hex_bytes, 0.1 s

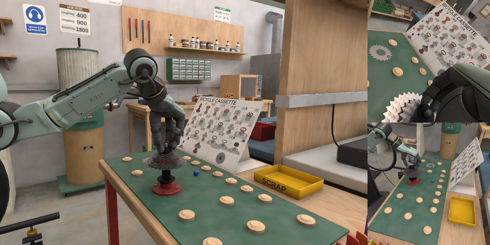R -55 195 696, 1 100 0, 52 -1 86, 31, tips 19 31 148, 31 82 150, 8 81 150, -13 51 68. Base. Camera 340, 0 18 98, 100 0 0

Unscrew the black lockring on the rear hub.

7F38057FF7EC8085D0DD08008008007FF80F800800800800800800800800800800
